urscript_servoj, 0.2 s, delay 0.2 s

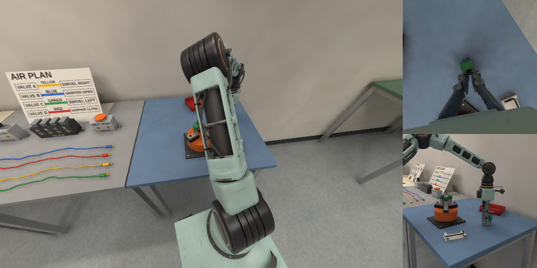R joints -3 44 -44 87 32 62 -8, 530 -238 859, 1 0 -100, -64 -77 0, 8. Torso joints 255. Base. Camera -5 109 1391, 64 -22 -74, -33 -94 0
servoj([-0.0515, 0.7594, -0.7597, 1.5161, 0.5669, 1.0873, -0.1361])
rq_move(240)
set_torso([0.255])
set_base([0.000, 0.000, 0.0000])

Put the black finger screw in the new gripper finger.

servoj([-0.0501, 0.7636, -0.7555, 1.5208, 0.5702, 1.0781, -0.1377])
rq_move(255)
